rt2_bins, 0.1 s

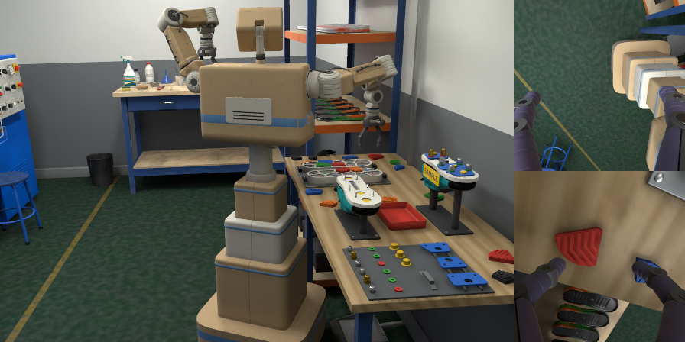R 449 -383 63, 0 1 -100, -69 73 1, 73, tips 0 -45 146, 0 44 147. L 287 372 385, 0 0 -100, 0 -100 0, 126, tips 0 75 146, 0 -74 147. Base. Camera -1821 -715 649, 89 36 -30, 37 -93 -2

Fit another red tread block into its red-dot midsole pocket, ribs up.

0 131 122 122 128 128 128 107 128 128 128 128 128 128 128 128 128 128 128 128 0 128 128 128 128 128 128 128 128 128
